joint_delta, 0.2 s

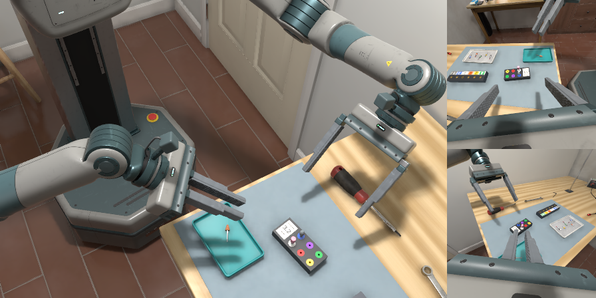R joints 57 32 -55 109 -130 59 22, 715 -14 139, 57 60 -56, 70 -71 -5, 19. L joints 63 25 -32 55 -94 92 -67, 784 185 104, 6 -72 -69, -100 -9 0, 128. Torso joints 649. Camera 1008 -277 881, -46 36 -82, 60 80 2

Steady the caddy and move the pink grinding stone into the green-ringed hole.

R493469470427489454439500 L539446474386481489428500
